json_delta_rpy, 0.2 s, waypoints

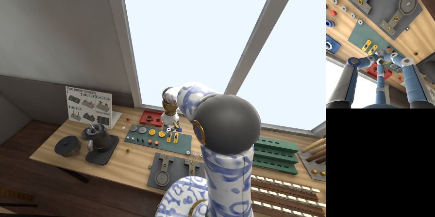R 411 228 270, 1 0 -100, -17 99 -1, 16, tips 0 -14 146, 15 9 146, -15 8 146. Base. Camera 19 170 845, 68 16 -71, 23 -97 0

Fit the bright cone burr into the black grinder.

{"arm": {"position": {"x": -54.0, "y": 69.8, "z": 37.6}, "rotation": {"roll": -0.1, "pitch": 0.7, "yaw": -3.5}, "grip": 0.01, "thumb": {"thumb_x": 0.0, "thumb_y": 12.0, "thumb_z": -5.5}, "index": {"index_x": -15.4, "index_y": -8.6, "index_z": -8.4}, "middle": {"middle_x": 15.0, "middle_y": -8.3, "middle_z": -8.8}}, "base": {"forward": -0.2, "left": -0.4, "turn_left": 0.0}}
